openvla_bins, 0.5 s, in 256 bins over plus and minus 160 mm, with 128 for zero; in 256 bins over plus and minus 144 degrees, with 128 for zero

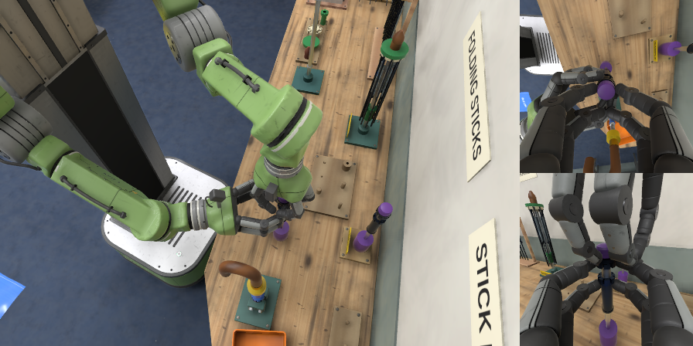R 43 64 718, 99 -12 9, 15 86 -50, 23, tips 18 -20 146, 18 19 146, -18 15 145, -18 -15 145. L 40 58 678, 2 49 87, 89 39 -25, 22, tips 19 19 147, 18 -19 147, -18 -9 143, -18 8 142. Base. Camera 832, -2 -50 -87

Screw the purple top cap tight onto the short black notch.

128 128 128 128 128 128 16 128 128 128 128 128 128 128 128 128 128 128 128 141 127 128 127 104 85 66 128 133 128 128 124 128 128 115 132 128 139 131 128 128 128
